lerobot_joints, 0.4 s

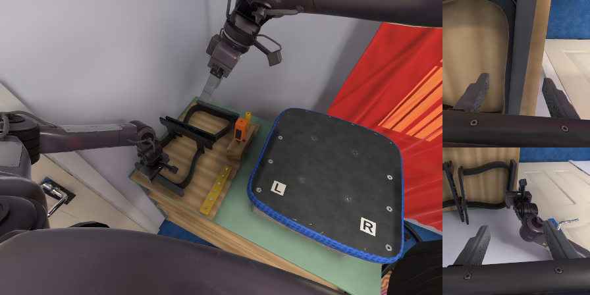R joints 124 -6 -123 67 -32 60 105, 501 166 522, -22 40 -89, -97 0 24, 70. L joints 57 58 -98 83 -52 -20 -172, 417 388 87, 3 13 -99, -97 24 0, 70. Torso joints 926. Base. Head 17 55. Camera 125 25 846, 55 17 -82, 29 -96 0
{"right_j1.pos": 124.5, "right_j2.pos": -6.1, "right_j3.pos": -122.7, "right_j4.pos": 67.1, "right_j5.pos": -32.1, "right_j6.pos": 60.2, "right_j7.pos": 104.6, "right_grip.pos": 64, "left_j1.pos": 56.5, "left_j2.pos": 58.3, "left_j3.pos": -97.9, "left_j4.pos": 82.8, "left_j5.pos": -52.4, "left_j6.pos": -20.4, "left_j7.pos": -172.2, "left_grip.pos": 64, "t1.pos": 926.0, "forward.pos": 0.0, "left.pos": 0.0, "turn_left.pos": 0.0, "pan.pos": 16.9, "tilt.pos": 55.0}

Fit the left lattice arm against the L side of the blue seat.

{"right_j1.pos": 124.6, "right_j2.pos": -5.9, "right_j3.pos": -122.6, "right_j4.pos": 67.4, "right_j5.pos": -32.2, "right_j6.pos": 60.2, "right_j7.pos": 104.6, "right_grip.pos": 64, "left_j1.pos": 59.3, "left_j2.pos": 51.6, "left_j3.pos": -111.2, "left_j4.pos": 71.8, "left_j5.pos": -42.1, "left_j6.pos": -13.2, "left_j7.pos": -172.0, "left_grip.pos": 64, "t1.pos": 926.0, "forward.pos": 0.0, "left.pos": 0.0, "turn_left.pos": 0.0, "pan.pos": 16.9, "tilt.pos": 55.0}
